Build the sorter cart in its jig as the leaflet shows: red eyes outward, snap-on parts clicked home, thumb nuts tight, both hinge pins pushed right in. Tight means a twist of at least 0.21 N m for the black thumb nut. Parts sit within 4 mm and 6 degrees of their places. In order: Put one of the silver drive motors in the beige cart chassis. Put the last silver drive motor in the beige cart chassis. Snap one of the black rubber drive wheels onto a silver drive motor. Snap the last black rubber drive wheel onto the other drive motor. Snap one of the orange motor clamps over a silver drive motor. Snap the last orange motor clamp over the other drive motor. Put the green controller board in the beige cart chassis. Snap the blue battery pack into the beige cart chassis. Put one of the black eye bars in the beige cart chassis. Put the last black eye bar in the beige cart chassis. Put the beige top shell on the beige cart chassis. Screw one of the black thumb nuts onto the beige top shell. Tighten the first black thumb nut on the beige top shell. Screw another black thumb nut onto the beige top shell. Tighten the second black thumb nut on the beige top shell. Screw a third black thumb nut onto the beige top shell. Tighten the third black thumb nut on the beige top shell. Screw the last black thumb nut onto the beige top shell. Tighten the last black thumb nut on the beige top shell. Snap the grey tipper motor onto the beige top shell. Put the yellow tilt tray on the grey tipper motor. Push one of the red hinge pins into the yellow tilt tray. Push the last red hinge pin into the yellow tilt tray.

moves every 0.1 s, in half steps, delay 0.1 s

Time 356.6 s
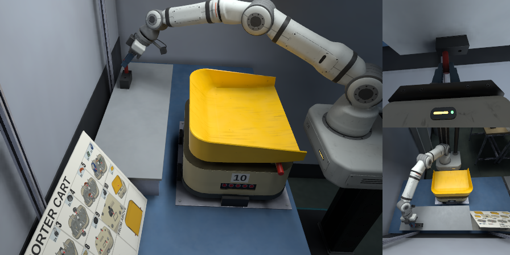C539 R438651532441581499500499400014e557584499

R507438499
R529446498499500497500
R559454496496502495500
R593474493490508490500
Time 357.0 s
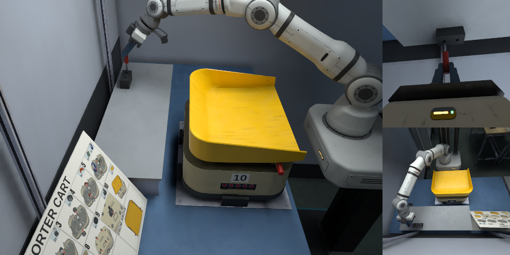C539 R440640532441581499500499400014e560577498

R617492492482514483500
R628508491474520476500
R629514490468524471500
R625518490462528465500
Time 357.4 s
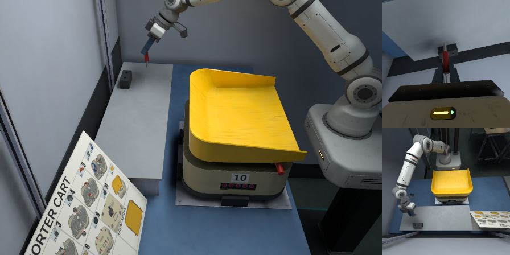C539 R462637530449586494490488401014e573558497

R620520489458532461500
R618520490458534461500
R617520487457536462500
R615520486457536462500
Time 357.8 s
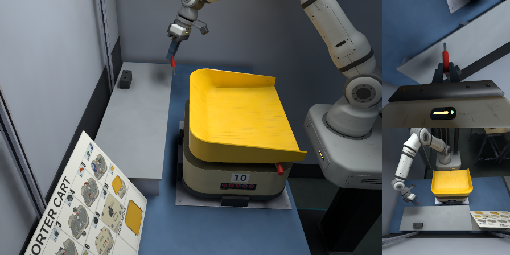C539 R487641528469592478464467413014e581551499

R613518485455536461500
R612518484454536463500
R612518484456536464500
R612516484456536464500
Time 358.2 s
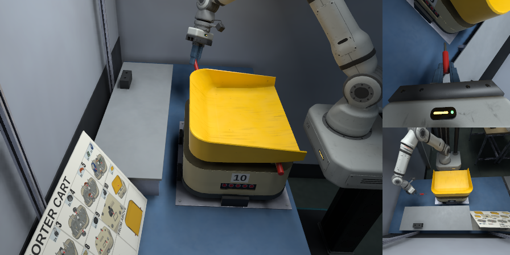C539 R511644524484588456434457439014e588548504

R611516482455536466500
R611516482454534467500
R614516481458532469500
R617518478463528472500
